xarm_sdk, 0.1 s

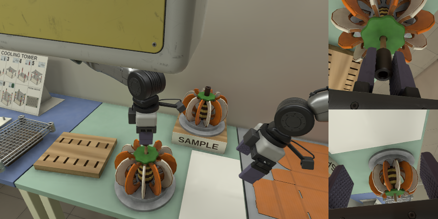R 181 -312 196, 0 34 -94, -100 0 0, 94. L 180 -24 208, 0 0 -100, -94 -34 0, 22. Base. Camera -245 -170 577, 84 19 -52, 25 -97 6
right.set_servo_cartesian([181.0, -312.2, 195.7, -179.8, 19.9, -89.7])
right.set_gripper_position(848)
left.set_servo_cartesian([179.9, -24.2, 208.2, 180.0, 0.1, -70.0])
left.set_gripper_position(195)
base.move(0.0, 0.0, 0.0)

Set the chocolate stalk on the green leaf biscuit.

right.set_servo_cartesian([180.8, -312.4, 195.7, -179.8, 19.9, -90.2])
left.set_servo_cartesian([180.5, -23.7, 206.0, 180.0, 0.0, -70.0])
left.set_gripper_position(107)
